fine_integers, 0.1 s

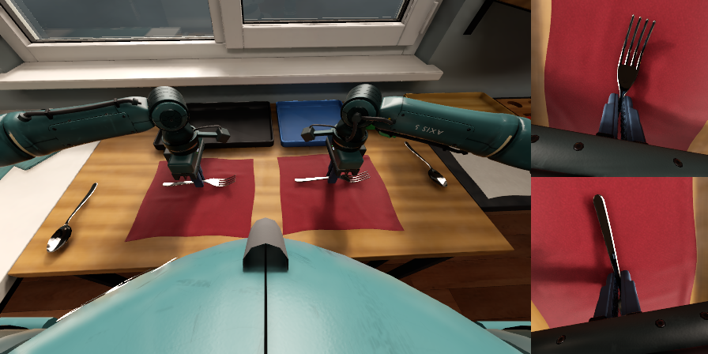R 433 -176 19, 0 -1 -100, 100 3 0, 6. L 418 173 22, -1 0 -100, -100 -3 1, 6. Base. Head 0 52. Camera 105 0 431, 62 0 -78, 0 -100 0
43280,-17643,1878,21832,22533,-54,610,41771,17277,2176,22524,-21766,-56,600,0,0,0,7,8994

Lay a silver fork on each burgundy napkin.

43285,-17574,1488,21830,22530,-38,0,41780,17278,1727,22530,-21770,-47,0,-8,1,0,7,8983
